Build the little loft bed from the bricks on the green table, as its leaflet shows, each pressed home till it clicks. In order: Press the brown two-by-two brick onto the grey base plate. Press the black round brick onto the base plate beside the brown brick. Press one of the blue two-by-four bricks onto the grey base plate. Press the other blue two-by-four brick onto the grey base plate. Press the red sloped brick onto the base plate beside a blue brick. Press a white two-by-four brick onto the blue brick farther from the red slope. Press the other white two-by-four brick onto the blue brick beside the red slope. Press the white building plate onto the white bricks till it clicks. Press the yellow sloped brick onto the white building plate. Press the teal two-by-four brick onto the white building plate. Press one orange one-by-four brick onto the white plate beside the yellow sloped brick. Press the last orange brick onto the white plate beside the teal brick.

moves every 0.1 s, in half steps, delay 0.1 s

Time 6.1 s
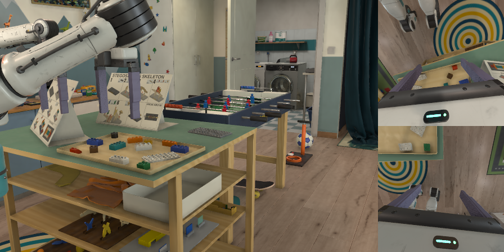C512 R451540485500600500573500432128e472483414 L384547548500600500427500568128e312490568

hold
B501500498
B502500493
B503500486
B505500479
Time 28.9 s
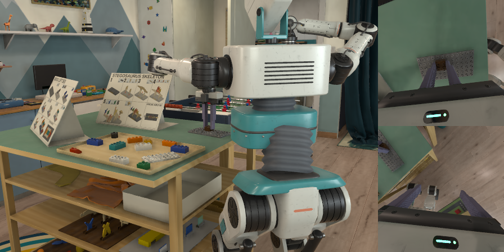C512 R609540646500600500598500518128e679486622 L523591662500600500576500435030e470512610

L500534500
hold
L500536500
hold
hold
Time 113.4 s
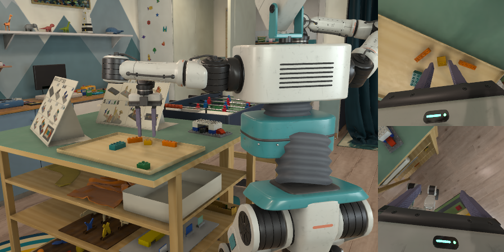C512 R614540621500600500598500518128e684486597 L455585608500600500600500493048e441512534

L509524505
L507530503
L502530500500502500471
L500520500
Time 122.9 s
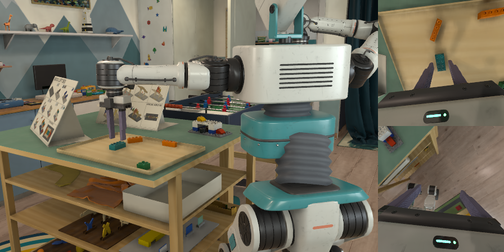C512 R614540621500600500598500518128e684487597 L427585596500600500584500446048e440515522

hold
hold
L498512500
L498524498
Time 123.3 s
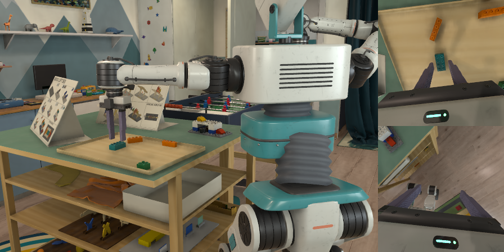C512 R614540621500600500598500518128e684487597 L427586596500600500584500446048e440515522

L498530498
L500528500502500500471
L500520502
L500508500
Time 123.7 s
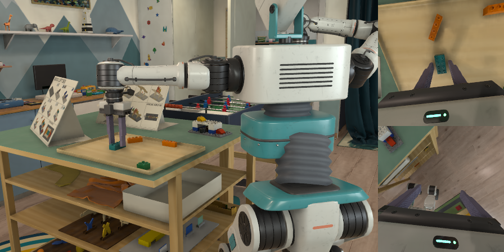C512 R614540621500600500598500518128e684487597 L426592596500600500584500446048e440516522

hold
hold
L500500500
hold
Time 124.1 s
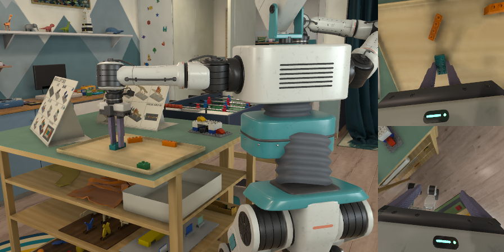C512 R614540621500600500598500518128e684487597 L426592596500600500584500446030e440516522

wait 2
L500486500
L502470502
L511448508500498500500
L527436516498494500500e502482514
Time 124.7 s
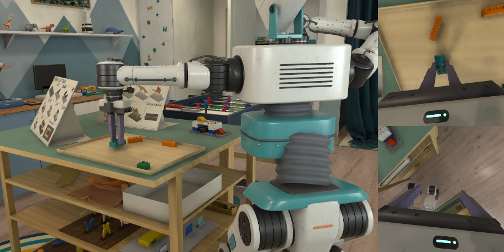C512 R614540621500600500598500518128e684487597 L427587596500600500584500446030e440516522

L552446532498482500500e502478528
L572464547500472500500
L579480552500468500500
L579486552500464500500
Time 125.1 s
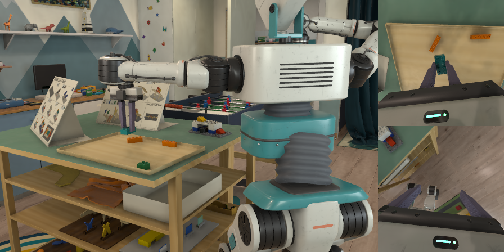C512 R614540621500600500598500518128e684486597 L441577605500600500593500463030e441511530

L581490550500462500500
L581492550500464500500
L579492550500464498500e518480560
L579492550502462498500
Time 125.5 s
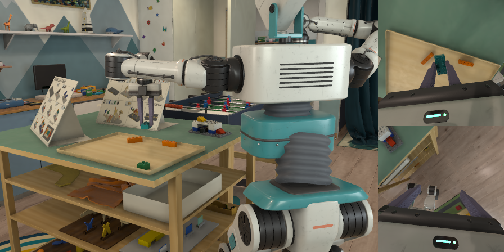C512 R614540621500600500598500518128e684487597 L459575616500600499599500489030e444508543

L579490552502462500500
L579490550500464500500
L579492550500464500500
L579492550502462500500
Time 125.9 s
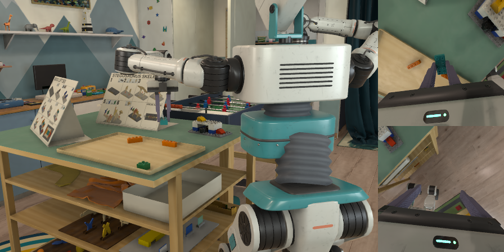C512 R614540621500600500598500518128e684487597 L476573627500600499599500517030e450505557

L579490552502462500500
L579490552500464500500
L579492550500464500500
L579492550502462500500
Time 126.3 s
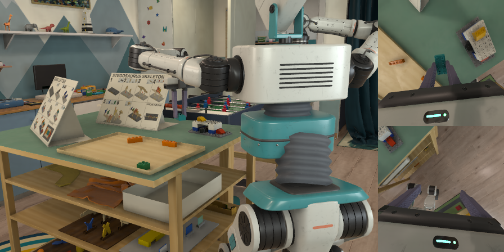C512 R614540621500600500598500518128e684487597 L494571638500600499590501544030e461503571

L579490550502462500500e559486555
L579490550502464500500e565486555
L579492552502466500500e571490554
L579498552500468500500
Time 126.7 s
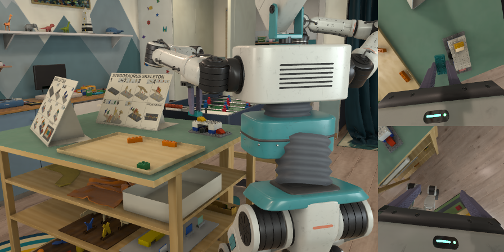C512 R614540621500600500598500518128e684487597 L511569649500600499574500567030e475501583

L570506546500476500500
L556514536502486500500
L534518523502492500500
L516518512
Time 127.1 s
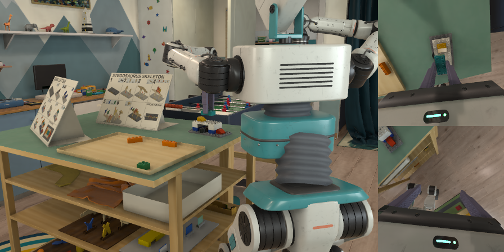C512 R614540621500600500598500518128e684487597 L523571656500600499565501576030e488503590

L505512503
hold
L500500500
hold
L500502500
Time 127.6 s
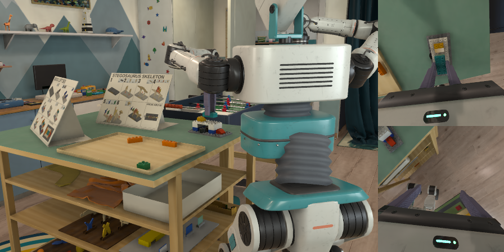C512 R614540621500600500598500518128e684487597 L524573657500600500565500576030e489504591

L500512500
L500522500
L498526502
L496522503
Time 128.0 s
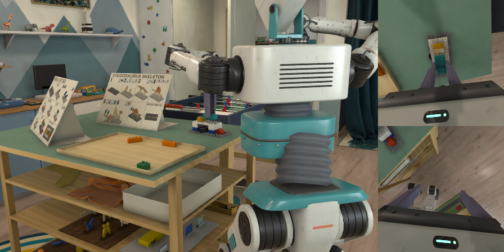C512 R614540621500600500598500518128e684487597 L524577657500600499565501576030e489505591

L498518500
L498512500
L500506500
hold
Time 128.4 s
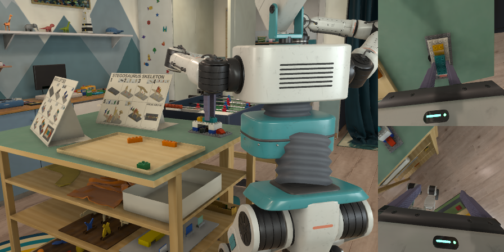C512 R614540621500600500598500518128e684487597 L524579657500600500565500576030e488507591

L500504500500500500500
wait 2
L500512500
L500522500
L500532500
L500542500
L500538500
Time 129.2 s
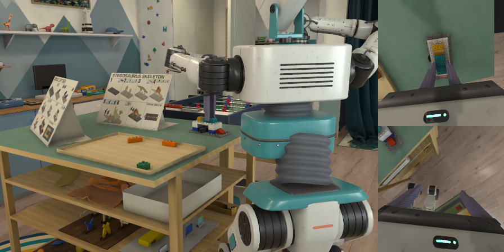C512 R614540621500600500598500518128e684487597 L524580657500600500565500576030e489507591

hold
hold
L500520500
L500504500500500500512
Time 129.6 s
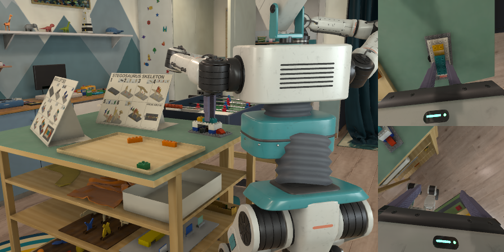C512 R614540621500600500598500518128e684487597 L524580657500600500565500576030e488507591

L500502500
L500500500
hold
hold
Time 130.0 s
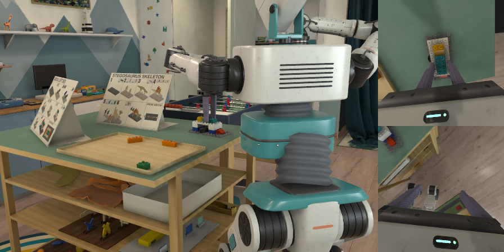C512 R614540621500600500598500518128e684487597 L524580657500600500565500576042e488507591

hold
L500486500
L498472498500500500538
L483458493
L463454482498504500500
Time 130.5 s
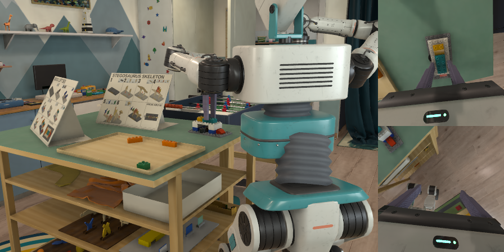C512 R614540621500600500598500518128e684487597 L523576657500600500565500576042e487504590

L436468467498508498500
L417490458500512498500
L406506454500514500500
L406510454500514500500
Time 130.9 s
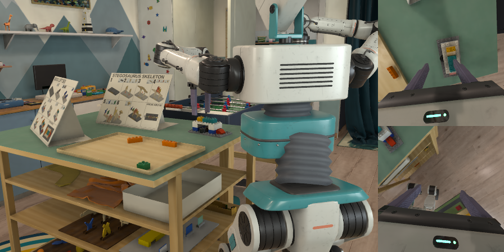C512 R614540621500600500598500518128e684487597 L508571650500600500570499571080e472503581

L406512454498514500500
L406514454498516500500
L406514454498516500500
L406514454500514500500
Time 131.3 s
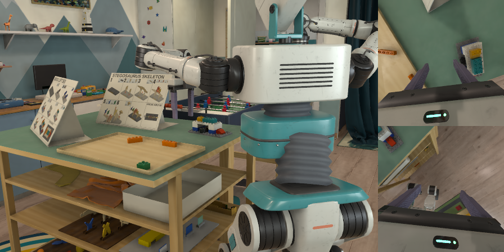C512 R614540621500600500598500518128e684487597 L487574640500600500578500563080e458505568

L406512454500514500500e456504438
L408512454498516500500
L408512456498516502500
L408514456500514502500
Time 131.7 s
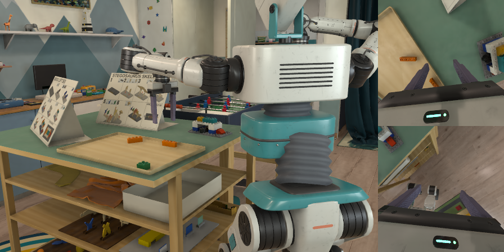C512 R614540621500600500598500518128e684487597 L467576630501600500585500553080e449507555

L408516456500514500500
L412520457500514500500
L425524463498510500500
L443526472500506502500
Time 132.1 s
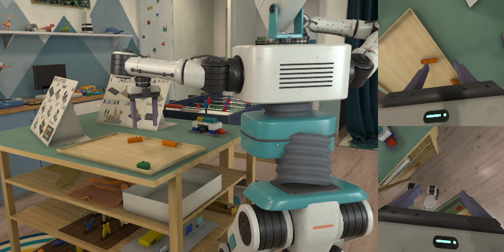C512 R614540621500600500598500518128e684487597 L447580621501600500590499544080e445510545

L467526485500502502500
L485522492
hold
L500504500
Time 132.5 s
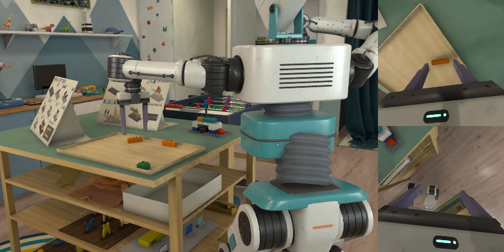C512 R614540621500600500598500518128e684487597 L441585618500600500590500543080e444512543

hold
hold
L498512500
L498524500
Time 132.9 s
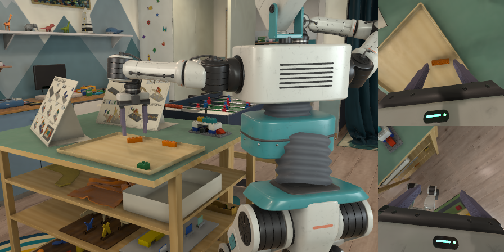C512 R614540621500600500598500518128e684487597 L441586618500600500590500543080e444512543

L498530500
L500528500500500500471
L500520500
hold
